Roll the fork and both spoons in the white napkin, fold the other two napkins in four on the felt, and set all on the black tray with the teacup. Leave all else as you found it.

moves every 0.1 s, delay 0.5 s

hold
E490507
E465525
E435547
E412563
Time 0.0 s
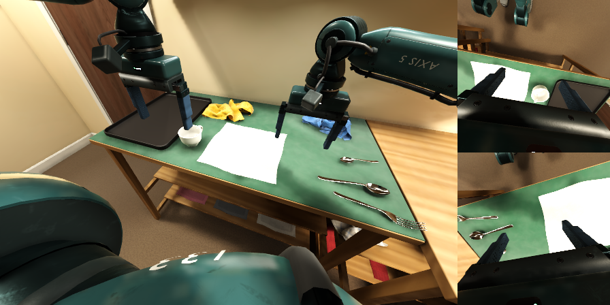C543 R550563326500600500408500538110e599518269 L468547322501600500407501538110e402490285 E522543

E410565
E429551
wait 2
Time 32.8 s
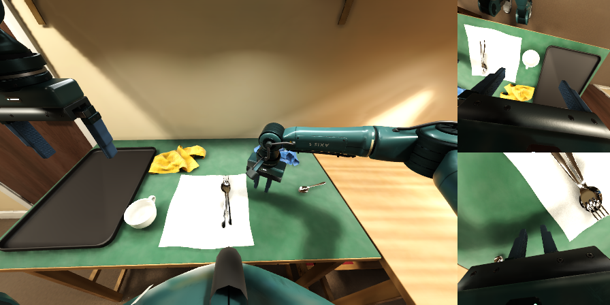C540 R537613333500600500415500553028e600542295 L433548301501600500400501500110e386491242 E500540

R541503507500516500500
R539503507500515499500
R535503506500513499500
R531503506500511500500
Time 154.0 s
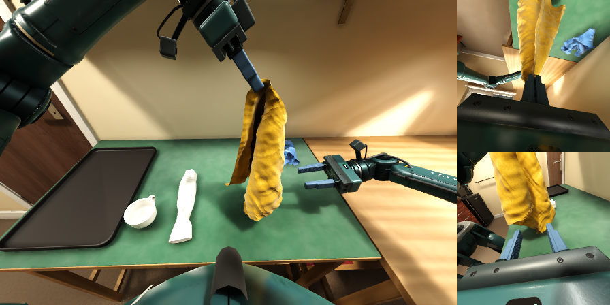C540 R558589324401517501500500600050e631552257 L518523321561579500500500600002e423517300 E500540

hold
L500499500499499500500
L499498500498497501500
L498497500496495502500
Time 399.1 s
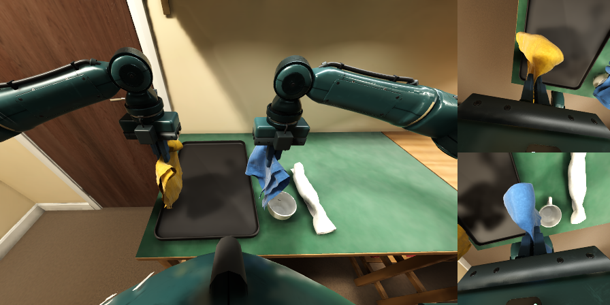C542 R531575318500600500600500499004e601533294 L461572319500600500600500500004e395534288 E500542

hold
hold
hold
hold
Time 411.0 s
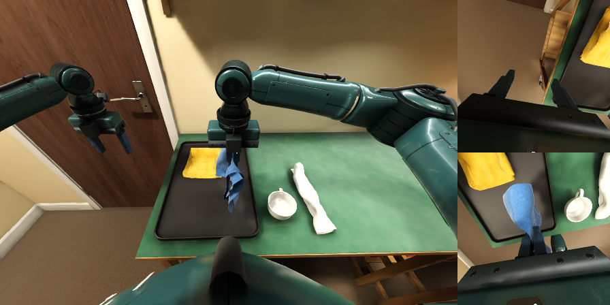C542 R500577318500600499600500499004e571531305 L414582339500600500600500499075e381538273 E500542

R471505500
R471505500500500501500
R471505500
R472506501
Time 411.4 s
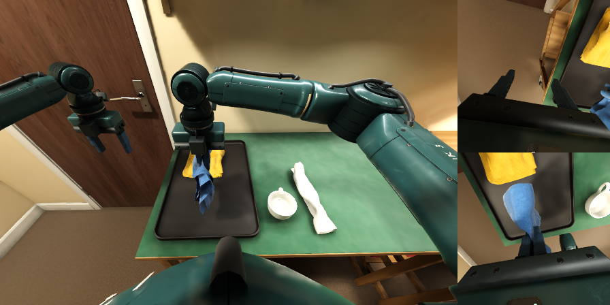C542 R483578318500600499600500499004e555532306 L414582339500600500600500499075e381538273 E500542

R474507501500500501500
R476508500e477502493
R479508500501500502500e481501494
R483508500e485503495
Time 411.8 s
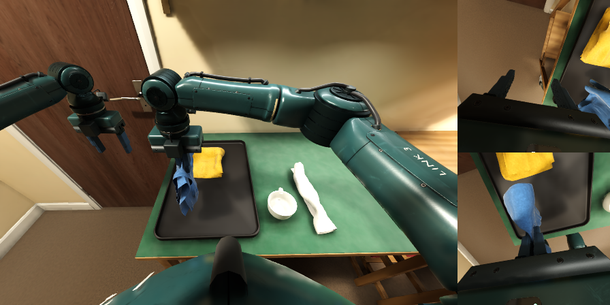C542 R470581318499600500600501498004e542533304 L414582339500600500600500499075e381538273 E500542

R489509500500500501500e490505496 Le500501500
R493509500500500502500
R497510500500500502500
R500511500500500502500
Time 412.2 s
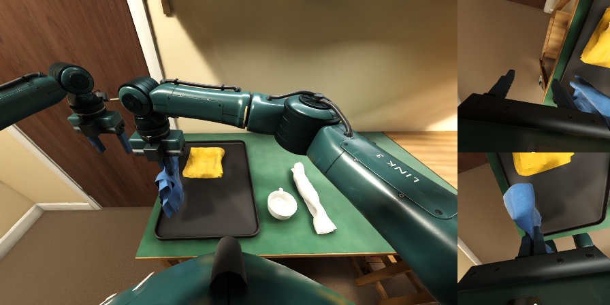C542 R459585318499600500600501499004e532535301 L414583339500600500600500498075e381539273 E500542

R502514500500500502500
R502515500500500502500
R503515500500500502500
R504515499500500503500
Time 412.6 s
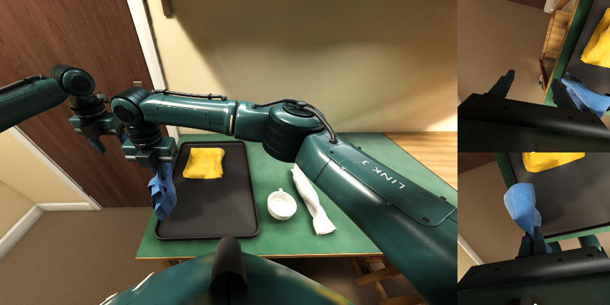C542 R454589318496600500600504499004e529537300 L414583339500600500600500499075e381538272 E500542

R506514500500500503500
R508513500500500503500
R511512500500500504500
R514512499500500504500
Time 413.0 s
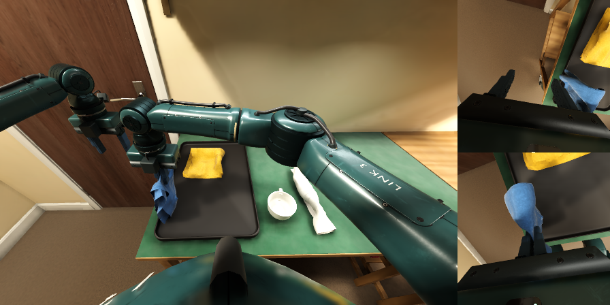C542 R455595318493600500600507499004e532542301 L414583339500600500600500499075e381538273 E500542

R515513499500500504500e523506505
R515513500499500504500
R514512500499500504500
R513513500500500505500
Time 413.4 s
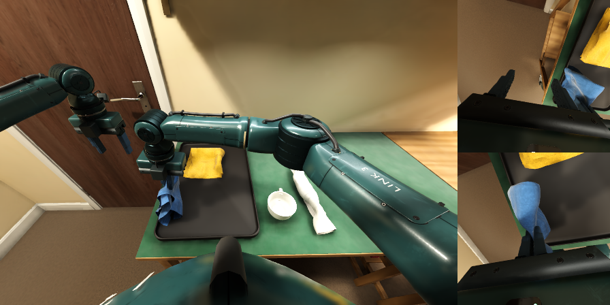C542 R458601318489599500599511499004e539546303 L414583339500600500600500499075e381538273 E500542

R513512500500500505500
R513512500500500505500
R512512499500500506500
R511511500500500506500
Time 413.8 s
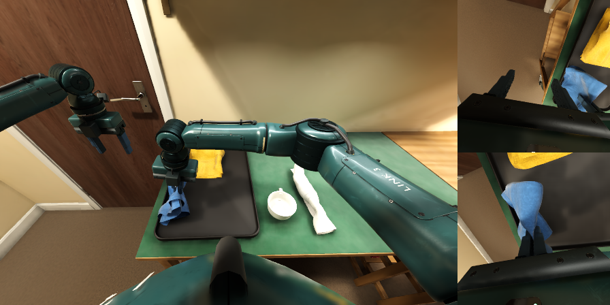C542 R464606318482598500598518498004e549549305 L414582339500600500600500499075e381538273 E500542

R511510500500500505500
R510510500500500505500
R510510499500500506500
R510509500500500506500
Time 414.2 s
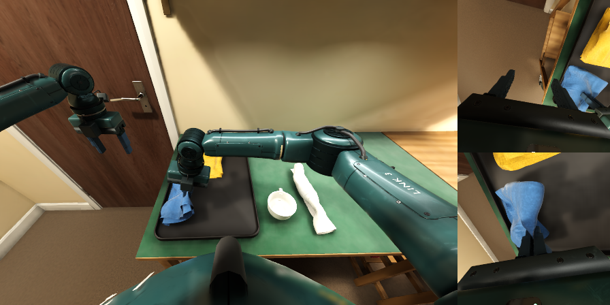C542 R470612318475597500597525498004e559554305 L414582339500600500600500499075e381538273 E500542

R509509500500500506500
R508507500500500505500
R506505500500500503500
R504503500500500502500
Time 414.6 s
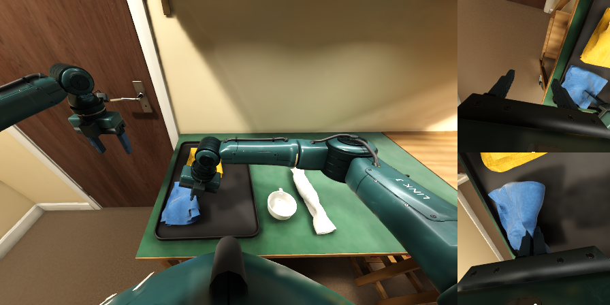C542 R475617318465594500594535499004e568558303 L414582339500600500600500499075e381538273 E500542

hold
R500501500
hold
hold
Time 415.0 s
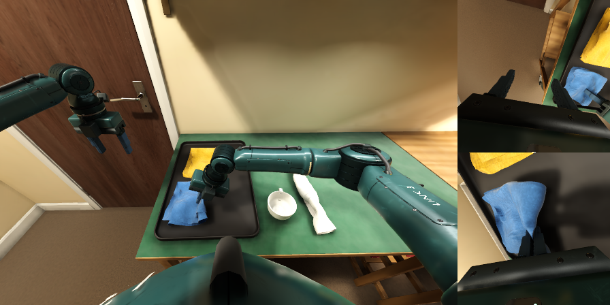C542 R479620318459591500591541499004e574562301 L414582339500600500600500499075e381538273 E500542

R501500500500500501500
R503500501
R505501501500500501500
R506501500500500502500
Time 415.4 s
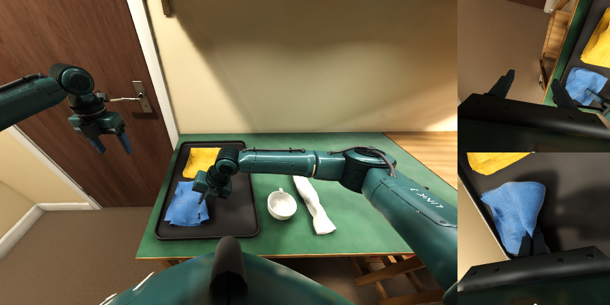C542 R479621318458591500591542499004e575562301 L414582339500600500600500499075e381538273 E500542

R506501500
R507500501500500501500
R505500501500500501500
R503501501
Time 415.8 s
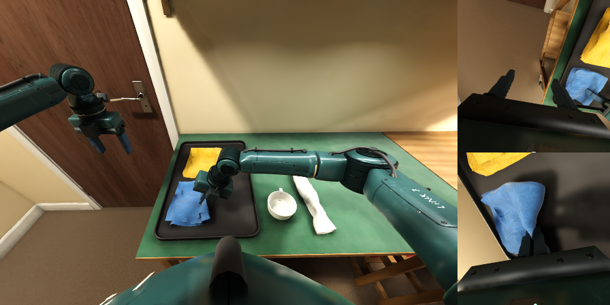C542 R480621318457590500590543498004e577563300 L414582339500600500600500499075e381538273 E500542

R502501500
R501500500
hold
hold
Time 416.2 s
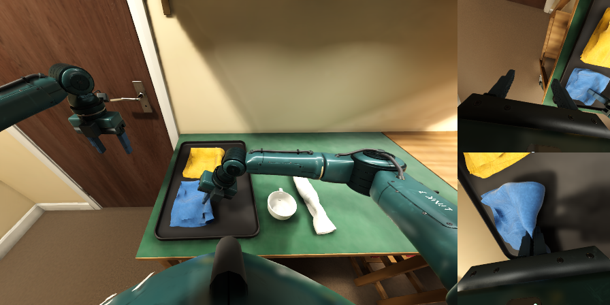C542 R483621318455589501589545499004e580563299 L414582339500600500600500499075e381538273 E500542

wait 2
R500500500500500501510
R501500500500500501516
R503500500
R503499500
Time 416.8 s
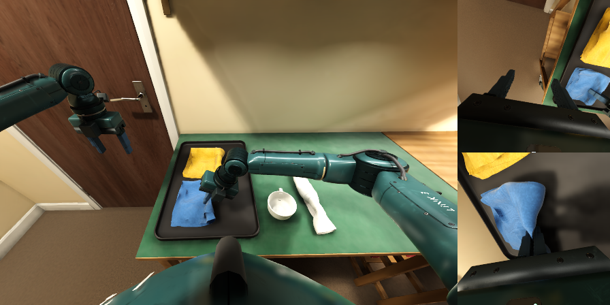C542 R483621318455589501589545499004e580563299 L414582339500600500600500499075e381538273 E500542

R504499499500500499500
R507498500500500498500
R510498500500500497500
R511497500500500497500e505492501
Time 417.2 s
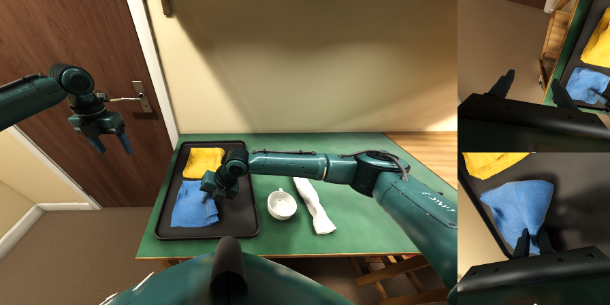C542 R484621318454589501589546499020e581563299 L414582339500600500600500499075e381538273 E500542

R512496500500500496500e505489502
R513496500500500495500e505491501
R512495500500500494500
R511494500500500494505
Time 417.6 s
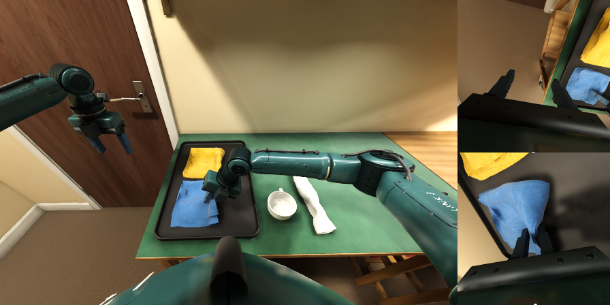C542 R487620318457590501590543499020e583562299 L414582339500600500600500499075e381538273 E500542

R510490500500500493500
R509486499500500492507
R508480498500500491500
R508475499500500490505
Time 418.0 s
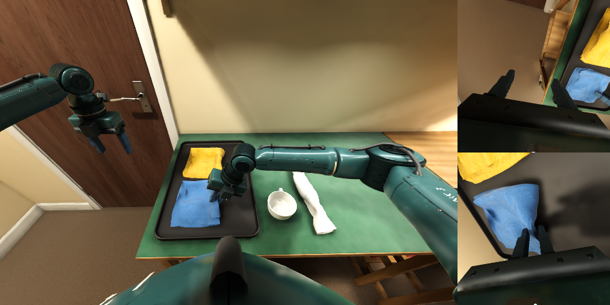C542 R492619318463593501593537498020e585558299 L414582339500600500600500499075e381538273 E500542

R507473498499499490500
R506475498499499491505
R505481499500500493500
R503487499500500495500
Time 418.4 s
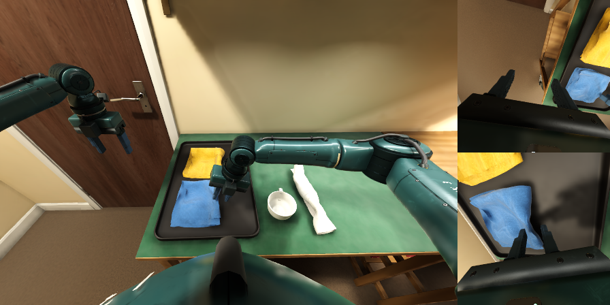C542 R497612318474597501597526498030e584552301 L414582339500600500600500499075e381538273 E500542

hold
R500498500
hold
hold
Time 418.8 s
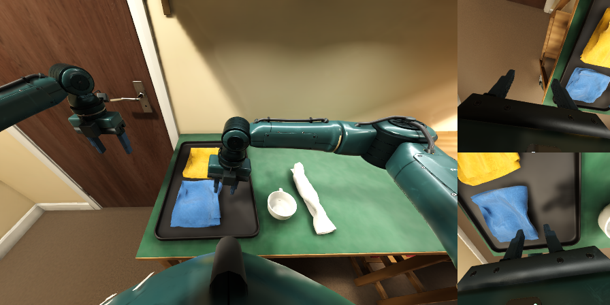C542 R499601317488599500599512499040e580544303 L414582339500600500600500499075e381538273 E500542

R504501500501500500509
R508501500502500499518
R513500500503500499500
R518500500504500499516
R523500499505500498500e519492494
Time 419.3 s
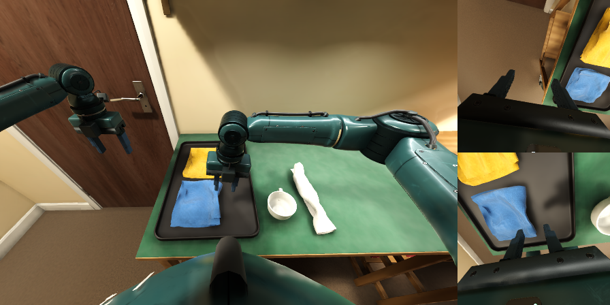C542 R500600317489599500599511499040e579543303 L414582339500600500600500499075e381538273 E500542

R527500498506500497509
R530500498507501498500
R532501499507501498509
R534501499507500497500
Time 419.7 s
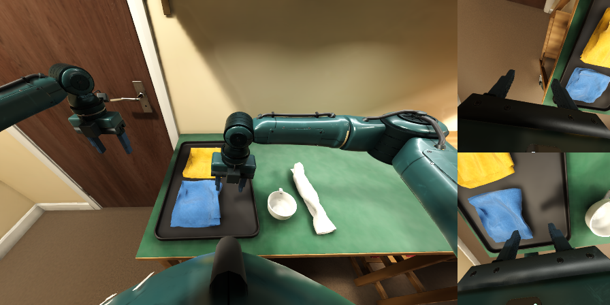C542 R506600317491599505600509499066e584542302 L414582339500600500600500499075e381538273 E500542

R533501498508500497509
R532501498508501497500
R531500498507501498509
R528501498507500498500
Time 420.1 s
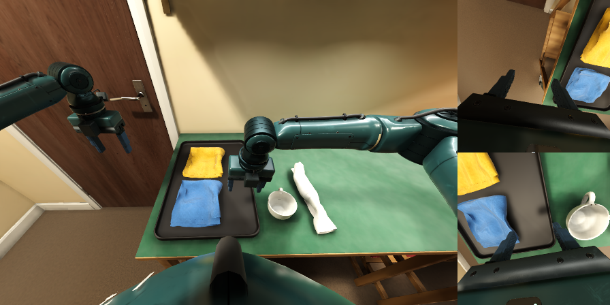C542 R518600316494599515600506499083e595539297 L414582339500600500600500499075e381538273 E500542

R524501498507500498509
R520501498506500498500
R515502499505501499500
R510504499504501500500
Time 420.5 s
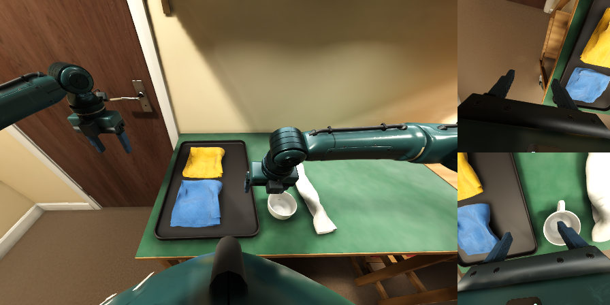C542 R533600315498597526600502499101e608539289 L414582339500600500600500499075e381538273 E500542

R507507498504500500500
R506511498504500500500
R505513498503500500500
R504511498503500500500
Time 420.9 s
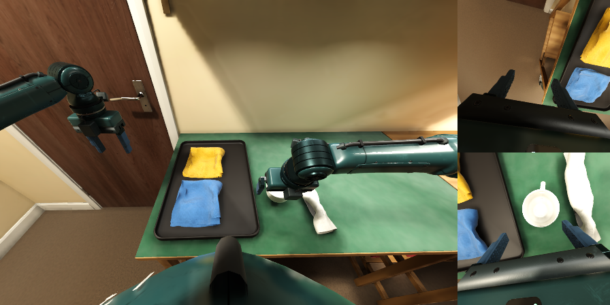C542 R542601314500593536600500498110e615539283 L414582339500600500600500499075e381538273 E500542

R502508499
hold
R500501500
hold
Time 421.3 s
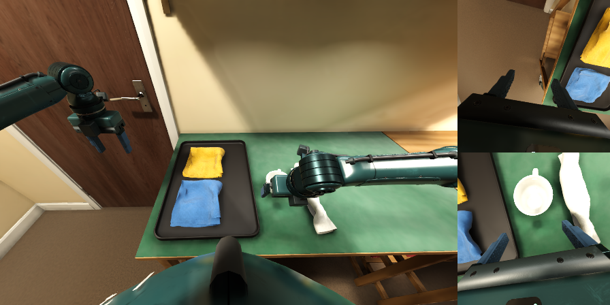C542 R544605313500591540600500498110e617542280 L414582339500600500600500499075e381538273 E500542

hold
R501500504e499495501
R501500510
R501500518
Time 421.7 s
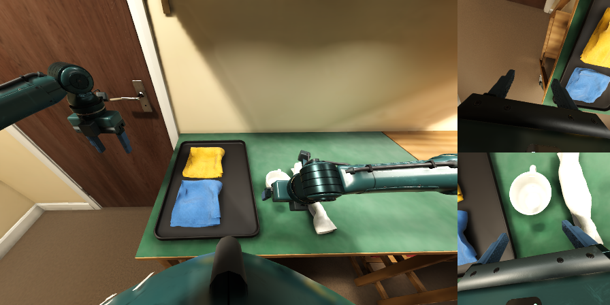C542 R545607313500591542600500498110e618543279 L414582339500600500600500499075e381538273 E500542

R502501523
R503501527
R503501529
R503500528
R502500526
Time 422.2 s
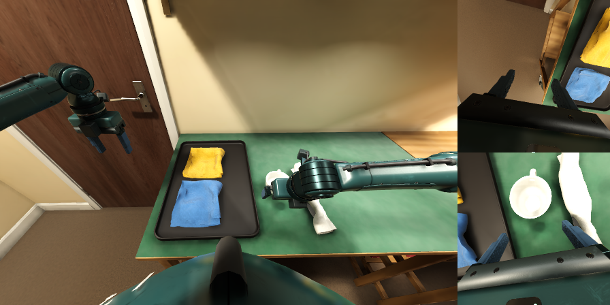C542 R545607318500591542600500498110e617542280 L414582339500600500600500498075e381538273 E500542

R502500520
R501500513
R501500506
hold
